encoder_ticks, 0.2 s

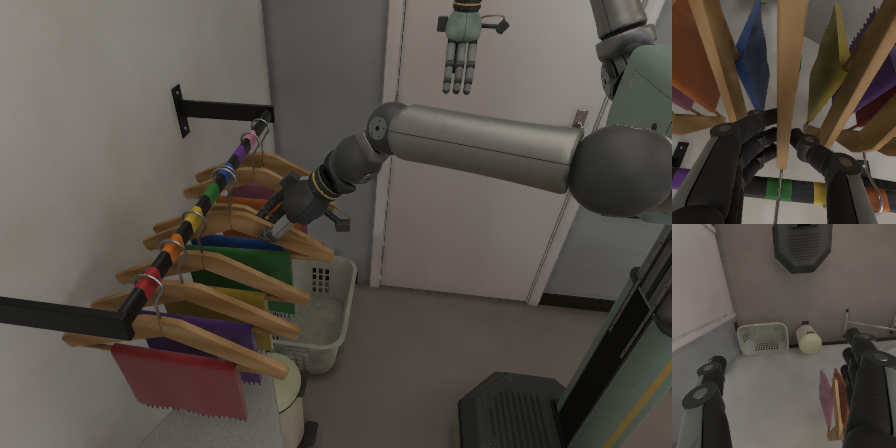R joints 157 27 -133 104 -74 53 62, 476 -205 1390, 0 0 -100, 0 100 0, 126, tips 0 -75 145, 23 74 147, 0 74 147, -23 74 147. L joints 111 37 -116 76 -45 -8 40, 817 267 1242, 70 -5 -71, 3 100 -4, 6, tips 0 13 144, 23 -11 146, 0 -11 146, -23 -11 146. Torso joints 893. Base. Camera 591 865 1729, 13 -79 -60, -99 -16 0
3829,2360,537,3234,1202,2650,2749,126,0,-75,145,23,74,147,0,74,147,-23,74,147,3307,2468,733,2917,1537,1956,2506,6,0,13,144,23,-11,146,0,-11,146,-23,-11,146,893,0,0,2048

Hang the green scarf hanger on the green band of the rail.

3828,2360,537,3233,1202,2650,2749,126,0,-75,145,23,74,147,0,74,147,-23,74,147,3300,2457,734,2894,1542,1963,2499,0,0,-11,131,23,4,141,0,4,140,-23,3,140,893,0,0,2048
